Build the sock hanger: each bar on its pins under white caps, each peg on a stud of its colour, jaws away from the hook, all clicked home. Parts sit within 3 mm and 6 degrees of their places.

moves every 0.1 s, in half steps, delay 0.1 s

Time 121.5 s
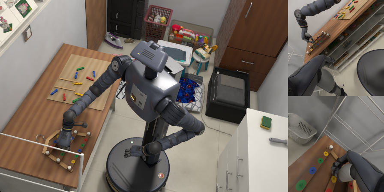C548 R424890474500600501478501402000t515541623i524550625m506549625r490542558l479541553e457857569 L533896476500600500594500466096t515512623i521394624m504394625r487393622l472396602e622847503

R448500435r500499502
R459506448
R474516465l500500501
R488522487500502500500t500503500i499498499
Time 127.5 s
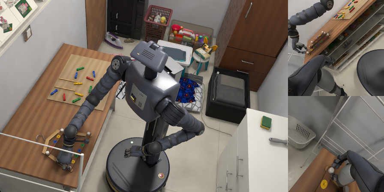C548 R433888454500600500477500403025t515527624i524567626m507567625r490540564l478540557e456856553 L533896475500600500594500466096t515512623i521394624m504394625r487393622l472396602e622847503

R491486592500502500500i499501499m499501500r500500502
R488496602500504500500l501499503
R489500604l501499502
R489500604500502500500
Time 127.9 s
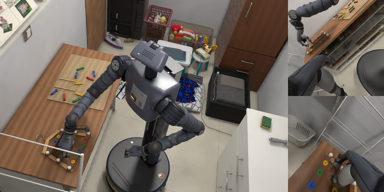C548 R430887475499600500475500403027t515525625i523568625m506568625r490540566l479539559e456857574 L533896476500600500594500466096t515512623i521394624m504394625r487393622l472396602e622847503

R489500604500504500500
R488500606
R488500606501502498500
R489500604501504498500
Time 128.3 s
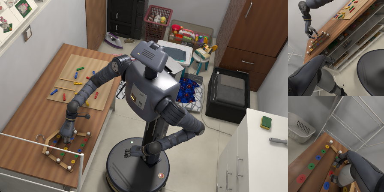C548 R427886499500600499473499404027t515525625i523568625m506568625r490540566l479539560e458851597 L533896476500600500594500466096t515512623i521394624m504394625r487393622l472396602e622847503

R489500604e521454596
R489500604502502501500
R489502604502504501500
R489502604
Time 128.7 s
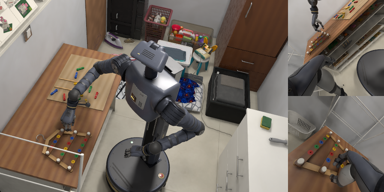C548 R425886522500600500470500404027t515525625i523568625m506568625r490540566l479539560e462839618 L533896476500600500594500466096t515512623i521394624m504394625r487393622l472396602e622847503

R491500605500504500500
R495500604e539428571
R504502603e553440561
R510502605503504499500
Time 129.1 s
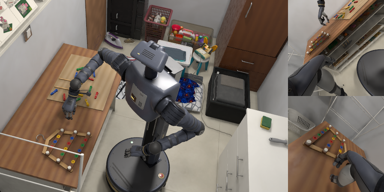C548 R424886548500600499468499405027t515525625i523568625m506568625r490540566l479539560e471823634 L533896476500600500594500466096t515512623i521394624m504394625r487393622l472396602e622847503

R514500605e588478539
R518500606502504501500e614516519
R520502607e623536500
R522502607500502500500e615542485
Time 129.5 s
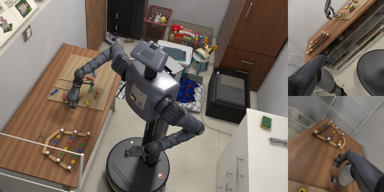C548 R427886568499600500466499406027t515525625i523568625m506568625r490540566l479539560e494823640 L533896476500600500594500466096t515512623i521394624m504394625r487393622l472396602e622847503

R523502605501504498500e601546472
R521504605e585548464
R521504605503502499500e565548459
R521504603503502499500e549532468
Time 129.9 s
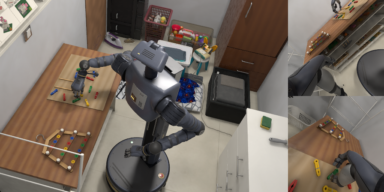C548 R431886591499600500464499407027t515525625i523568625m506568625r490540566l479539560e513833633 L533896476500600500594500466096t515512623i521394624m504394625r487393622l472396602e622847503

R521504603501504498500e533520478
R521504603e522514484
R521502603501502498500e514500496
R521502605501502498500e505500498
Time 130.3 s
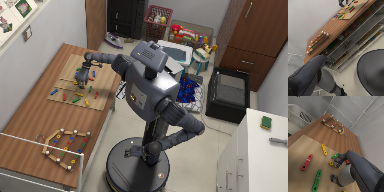C548 R435886614499600499462499408027t515525625i523568625m506568625r490540566l479539560e519835630 L533896476500600500594500466096t515512623i521394624m504394625r487393622l472396602e622847503

R521502605501504498500e497506497
R520504600
R517514591503502499500
R514524575502502501500
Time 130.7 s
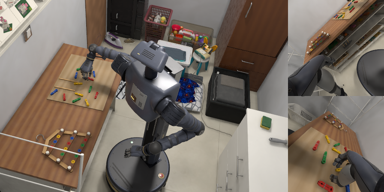C548 R439888638500600499460499408027t515525625i523568625m506568625r490540566l479539560e517835631 L533896476500600500594500466096t515512623i521394624m504394625r487393622l472396602e622847503

R508528545
R503528516
R500518500
hold
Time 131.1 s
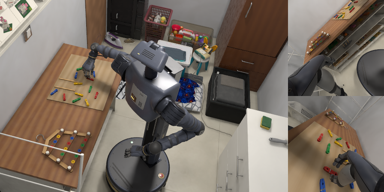C548 R440893642500600499460499409027t515525625i523568625m506568625r490540566l479539560e515835631 L533896476500600500594500466096t515512623i521394624m504394625r487393622l472396602e622847503

hold
hold
Rt500502499i498498500m498498500r500495503
Rt500502499r499499509
Rt500502500r499502511
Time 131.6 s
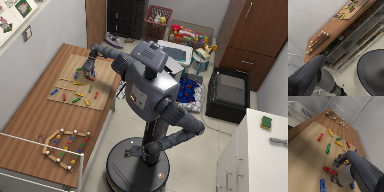C548 R440893642500600500460500409025t515527624i522567625m505567625r490538568l479539560e515835631 L533896476500600500594500466096t515512623i521394624m504394625r487393622l472396602e622847503

Rr500503512
Rr500501509
Rr500499507
Rr500499507
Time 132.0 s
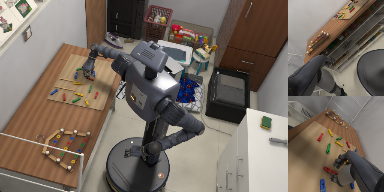C548 R440893642500600500460500409023t515528624i521566625m504566625r490540582l479539560e515835631 L533896476500600500594500466096t515512623i521394624m504394625r487393622l472396602e622847503

Rr500499507
Rr500499507
Rr500500507
Rr500500507
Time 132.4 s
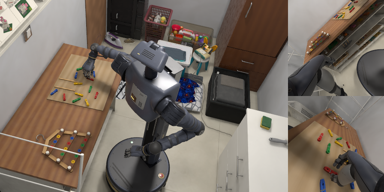C548 R440893642500600500460500409023t515528624i521566625m504566625r490538591l479539560e515835631 L533896476500600500594500466096t515512623i521394624m504394625r487393622l472396602e622847503

Rr500501507
Rr500499506
Rr500502507
Rr500503507
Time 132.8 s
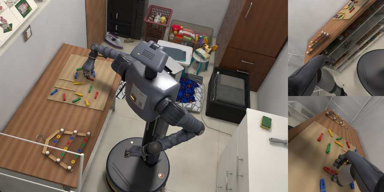C548 R440893642500600500460500409023t515528624i521566625m504566625r490539601l479539560e515835631 L533896476500600500594500466096t515512623i521394624m504394625r487393622l472396602e622847503

Rr499504508
Rr499504507
Rr499503506
Rr499504506
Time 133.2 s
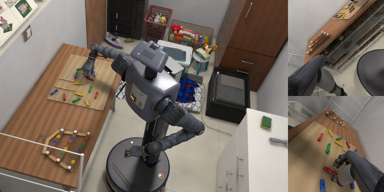C548 R440893642500600500460500409023t515528624i521566625m504566625r489543610l479539560e515835631 L533896476500600500594500466096t515512623i521394624m504394625r487393622l472396602e622847503

Rr500504506
hold
hold
R500506500501500498500
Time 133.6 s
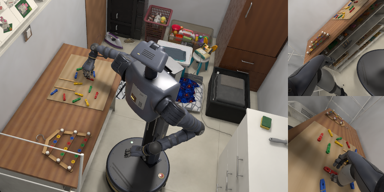C548 R440893642500600500460500409023t515528624i521566625m504566625r489548617l479539560e515835631 L533896476500600500594500466096t515512623i521394624m504394625r487393622l472396602e622847503

R500516500
R500524500
R502526501500502500500
R502520501
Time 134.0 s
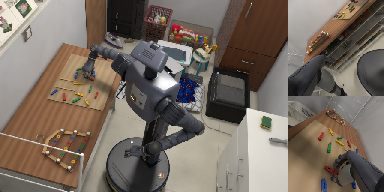C548 R440897642500600500459500409023t515528624i521566625m504566625r489548617l479539560e514837630 L533896476500600500594500466096t515512623i521394624m504394625r487393622l472396602e622847503

R502514501
R500508500
hold
Rr499501501
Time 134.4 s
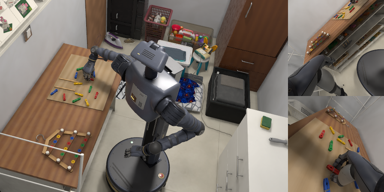C548 R440899642500600500459500409023t515528624i521566625m504566625r489547616l479539560e514837630 L533896476500600500594500466096t515512623i521394624m504394625r487393622l472396602e622847503

hold
Rt500506500i500497500m500497500r499502501
Ri501497500r499504502
Rm500496500
Ri500497500m500496500r500505503
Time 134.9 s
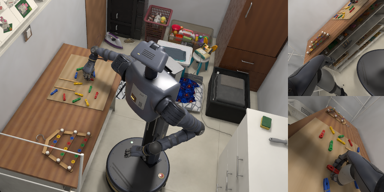C548 R440899642500600500459500409016t515533625i522563625m504563625r488547616l479539560e514837630 L533896476500600500594500466096t515512623i521394624m504394625r487393622l472396602e622847503

Ri500497500m500496500
Ri499496500m500495499
Ri500495499m500495498
Rt500502500i499495499r500503502
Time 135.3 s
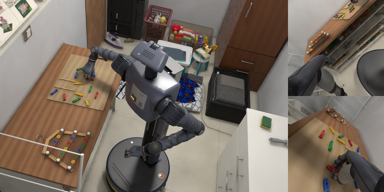C548 R440899642500600500459500409012t515533625i522560625m504560625r489548617l479539560e514837630 L533896476500600500594500466096t515512623i521394624m504394625r487393622l472396602e622847503

Rt500503499i500494498m500497499
Rt500505499i499494498
Rt500506498r500502502
Rt499507498
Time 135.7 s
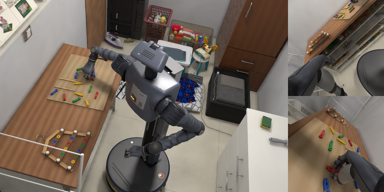C548 R440899642500600500459500409011t515532625i521558625m504559625r489548617l479539560e514837630 L533896476500600500594500466096t515512623i521394624m504394625r487393622l472396602e622847503

Rt499508497
R500502500
R500490500
R501474496
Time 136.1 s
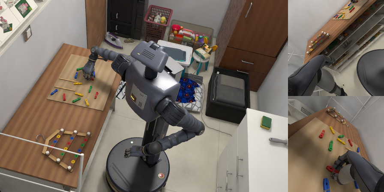C548 R440899642500600500459500409010t514533624i521558625m504559625r489548617l479539560e514837630 L533896476500600500594500466096t515512623i521394624m504394625r487393622l472396602e622848503

R501452484t502501500
R504438465500498500500t503502501
R508452435t504503501
R511474408498498499500t504504501m500498499
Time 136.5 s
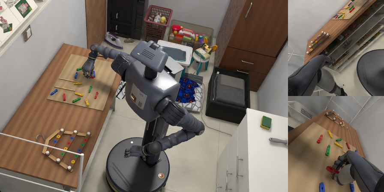C548 R441888637500600500459500409012t515531625i521556624m504558625r489550618l479539560e520835630 L533896476500600500594500466096t515512623i521394624m504394625r487393622l472396602e622848503

R511492396498498499500t503508499m500498499
R510498393t501511497m500498499
R510500393500498500500
R510500393498496499500
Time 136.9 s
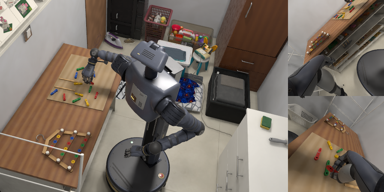C548 R443886614500600500460500408010t517532626i521557624m504557624r489550618l479539560e527839624 L533896476500600500594500466096t515512623i521394624m504394625r487393622l472396602e622848503

R510502393t497502498
R512502394500498500500t495501498
R512500394500498500500t494501497
R510500393t496505497
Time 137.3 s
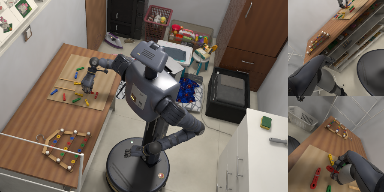C548 R446887590500600501463501407011t513530625i521556624m504557624r489550618l479539560e530843619 L533896476500600500594500466096t515512623i521394624m504394625r487393622l472396602e622847503

R510500393498498499500t499509497i500498499
R511500396498496499500t502508499i500499500m500497499e489512490
R511500396e482510496
R511500396500498500500e474516495
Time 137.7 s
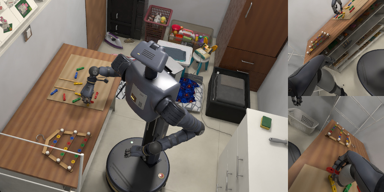C548 R449887567501600500464501407011t512531624i521556624m504558625r489550618l479539560e527847615 L533896476500600500594500466096t515512623i521394624m504394625r487393622l472396602e622847503

R510500393e466526488
R510500393497498501500e466536469
R512500394497496501500e469546449
R512500394e460542452
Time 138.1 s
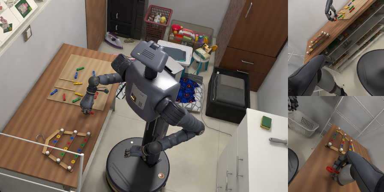C548 R451887544500600500466500406011t513532624i521556624m504558625r489550618l479539560e520855609 L533896476500600500594500466096t515512623i521394624m504394625r487393622l472396602e622848503

R510500393500498500500e449536457
R509500395e451536447
R511500396498498499500e446532447
R511502396498496499500e436526452
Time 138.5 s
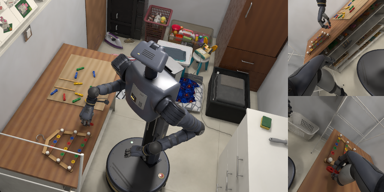C548 R454887520500600500467500406011t513532624i521556624m504558625r489550618l479539560e509863597 L533896476500600500594500466096t515512623i521394624m504394625r487393622l472396602e622847503

R510508404e443522451
R507512418500498500500e456516455
R505518449e478508473
R503522478e496502492
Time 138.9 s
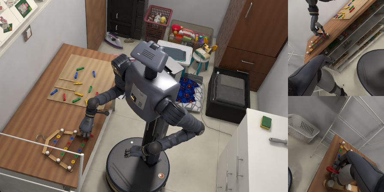C548 R456888500500600501469500405011t513532624i521556624m504558625r489550618l479539560e499866588 L533896476500600500594500466096t515512623i521394624m504394625r487393622l472396602e622847503

R502516494
R502504501
hold
hold
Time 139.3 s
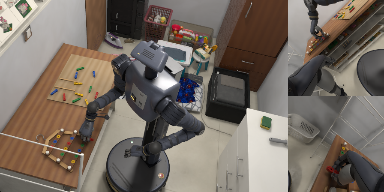C548 R456891499500600500469500405011t513532624i521556624m504558625r489550618l479539560e499866588 L533896476500600500594500466096t515512623i521394624m504394625r487393622l472396602e622847503

R498496499500502500500
R499494497498504499500
R499496497498506499500e501500498
R499498497500508500500e495500502
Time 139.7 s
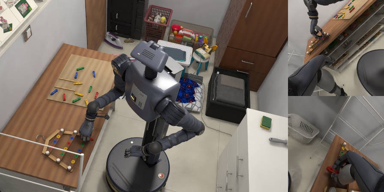C548 R456890499500600499467500406011t513532624i521556624m504558625r489550618l479539560e500866588 L533896476500600500594500466096t515512623i521394624m504394625r487393622l472396602e622847503

hold
hold
hold
R500504500499500502500
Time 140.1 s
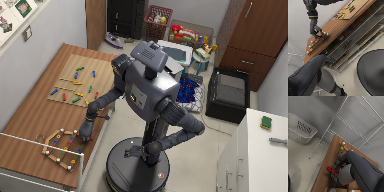C548 R456890498500600500464500407011t513532624i521556624m504558625r489550618l479539560e499866588 L533896476500600500594500466096t515512623i521394624m504394625r487393622l472396602e622847503

R500508500501502503500
R500508500
R500510500
R500522500
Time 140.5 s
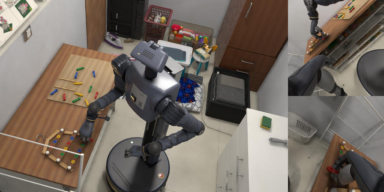C548 R456892498499600500463500407011t513532624i521556624m504558625r489550618l479539560e500866588 L533896476500600500594500466096t515512623i521394624m504394625r487393622l472396602e622847503

R501534503
R502538505503500499500t503505500m500498499r500502502
R501540509505500498500t503504500i500498499m500500501r500503503
R501534509t503503501i500497499m500498499r500503503
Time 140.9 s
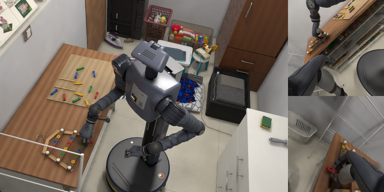C548 R456895498497600500464499407011t515530625i521556624m504556624r489546614l479539560e501866589 L533896476500600500594500466096t515512623i521394624m504394625r487393622l472396602e622847503

R502534511504500495500t502505500
Rt501508499m500498499
R502530511t500512497
R501520509
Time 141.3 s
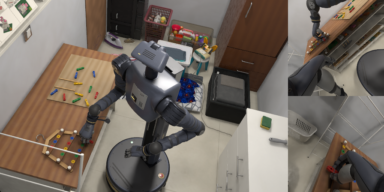C548 R456896498497600500464499407011t516530626i521555624m504555624r489546613l479539560e500866589 L533896476500600500594500466096t515512623i521394624m504394625r487393622l472396602e622847503

R500510506500502494500
R501510504499502496500t499506497
R501510504t497506497
Rt496507497
